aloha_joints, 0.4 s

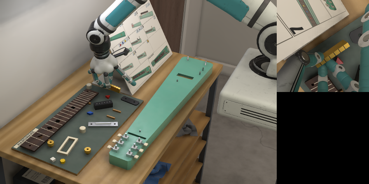R joints 0 60 79 -20 44 -75, 672 -60 56, -3 -24 -97, 0 97 -24, 6, tips 0 -11 147, 100 -33 140, 7 9 147, -7 9 147, -101 -33 139. Torso joints 811. Base. Camera -56 1243 976, 35 -77 -54, -90 -44 4
[0.000, 1.042, 1.387, -0.350, 0.777, -1.304, 0.04, 0.000, -0.011, 0.147, 0.100, -0.033, 0.140, 0.007, 0.009, 0.147, -0.007, 0.009, 0.147, -0.101, -0.033, 0.139, 0.811, 0.000, 0.000, 0.000]

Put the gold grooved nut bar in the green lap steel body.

[-0.110, 0.857, 1.656, -0.349, 0.724, -1.172, 0.00, 0.000, -0.003, 0.142, 0.099, -0.033, 0.140, 0.003, 0.004, 0.143, -0.002, 0.003, 0.143, -0.101, -0.033, 0.140, 0.811, 0.000, 0.000, 0.000]
